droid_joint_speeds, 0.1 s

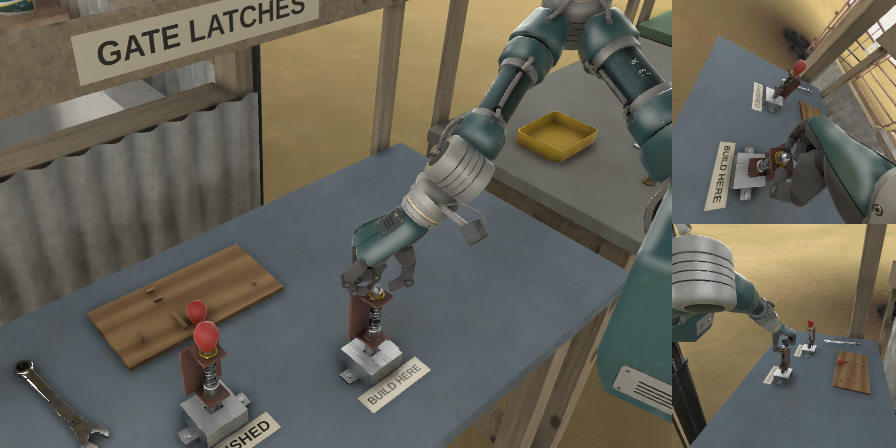R joints 118 33 -125 129 59 -38 65, 418 29 152, 0 -1 -100, 66 75 -1, 17, tips 17 24 107, 17 70 108, 7 43 74, -10 41 64, -22 39 59. Torso joints 723. Base. Camera 102 683 837, 41 -68 -61, -84 -55 5

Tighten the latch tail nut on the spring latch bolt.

[0.40, -0.27, -0.51, -0.20, 0.93, 0.84, -1.26, 0.82, 0.000, 0.000, 0.000, 0.000, 0.000, 0.000, 0.000, 0.000, 0.000, 0.000, 0.000, 0.000, 0.000, 0.000, 0.000, 0.002, 0.000, 0.000, 0.00]
